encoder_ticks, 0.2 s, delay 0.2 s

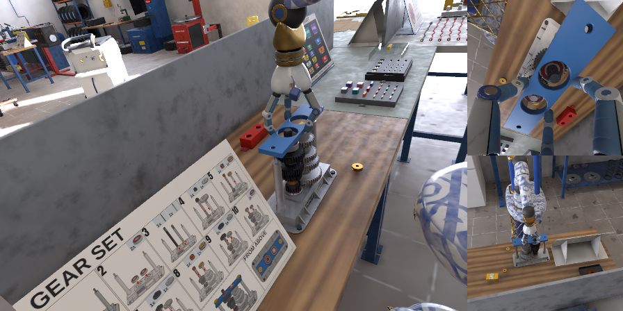R joints 3 22 2 104 -1 52 -1, 511 -13 227, 3 -1 -100, 100 1 3, 76, tips 0 -37 147, 41 32 147, -38 30 148. Torso joints 584. Base. Camera 230 541 555, 56 -63 -54, -81 -57 -17
2078,2303,2065,3232,2031,2639,2038,76,0,-37,147,41,32,147,-38,30,148,584,0,0,2048

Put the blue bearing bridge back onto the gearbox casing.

2074,2300,2064,3241,2026,2627,2043,61,0,-16,140,43,22,147,-36,16,147,584,0,0,2048
